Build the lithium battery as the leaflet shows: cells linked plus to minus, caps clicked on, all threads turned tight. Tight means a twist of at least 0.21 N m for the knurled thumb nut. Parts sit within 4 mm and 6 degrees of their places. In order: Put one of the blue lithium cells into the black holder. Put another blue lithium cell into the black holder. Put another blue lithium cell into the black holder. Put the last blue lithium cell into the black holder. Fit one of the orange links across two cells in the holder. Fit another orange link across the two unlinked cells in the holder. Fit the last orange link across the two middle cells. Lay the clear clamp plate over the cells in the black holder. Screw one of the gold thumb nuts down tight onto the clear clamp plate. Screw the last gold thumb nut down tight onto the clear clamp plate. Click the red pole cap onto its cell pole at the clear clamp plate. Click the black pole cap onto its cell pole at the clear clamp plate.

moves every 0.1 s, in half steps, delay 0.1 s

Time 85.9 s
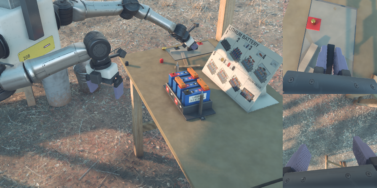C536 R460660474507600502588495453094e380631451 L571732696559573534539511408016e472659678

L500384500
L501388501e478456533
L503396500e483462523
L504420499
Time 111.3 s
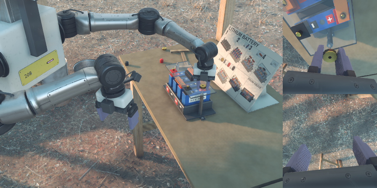C536 R472659435507600502588495453094e392631413 L558709547500600501598500480029e498650602

hold
L500508500501500499500
L501518499504500499500
L500522497
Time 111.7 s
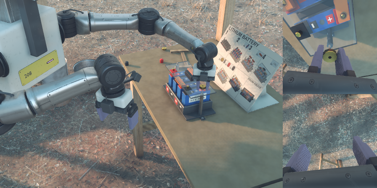C536 R472659435507600502588495453094e392631413 L558710547501600502598500480029e498650602

L501518499
L501516501
L499514501
L499508499
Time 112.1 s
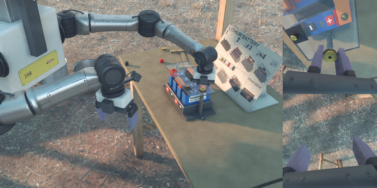C536 R472660435507600502588495453094e392631413 L558714547501600503598500480029e498652600

L500502500
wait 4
L499502501
hold
hold
L499502501500532500500
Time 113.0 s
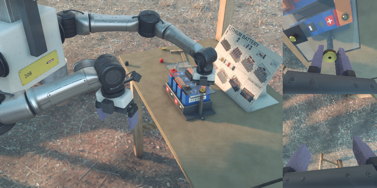C536 R472659435507600502588495453094e392631413 L558714547501600503598500480029e498652600

L499502501500566500500
L500502500500594500500
L500502500500610500500
L500502500500618500500e500496506
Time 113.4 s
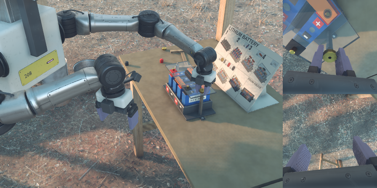C536 R472659435507600502588495453094e392631413 L558714547502600502575500434029e498653601

L499502501501618499500
L499502501501618499500
L499504501500618500500
L499504501500620500500
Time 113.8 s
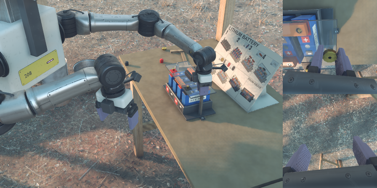C536 R472659435507600502588495453094e392631413 L558714547504600500499500400028e498652602

L499504501501620499500
L499504501501620499500
L499504501503618500500
L499504501503618500500
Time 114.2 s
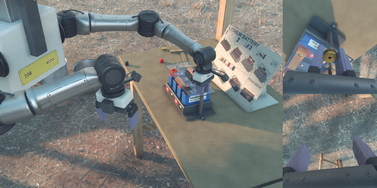C536 R472659435507600502588495453094e392631413 L558714547503600497422500437028e498653603

L499504501500618500500
L499504501500620500500
L499504501501620499500e500498494
L499504501501618499500
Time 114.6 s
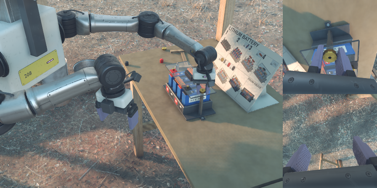C536 R472659435507600502588495453094e392631413 L558714547499600496402500519028e498654603

L499504501501618499500
L499504501500618500500
L499504501500620500500
L500504503500618500500
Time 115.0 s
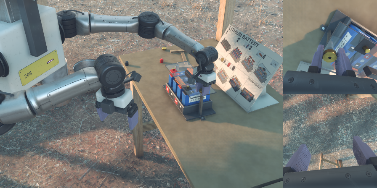C536 R472659435507600502588495453094e392631413 L557714547497600498451500587028e498654601

L500504503501616499500
L500504503501602499500
L499504501500584500510
L499504501500558500509
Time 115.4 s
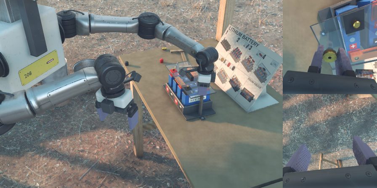C536 R472659435507600502588495453094e392631413 L557715547497600501533500594028e498655600

L499504501500534500500
L499504501500516500500
hold
hold
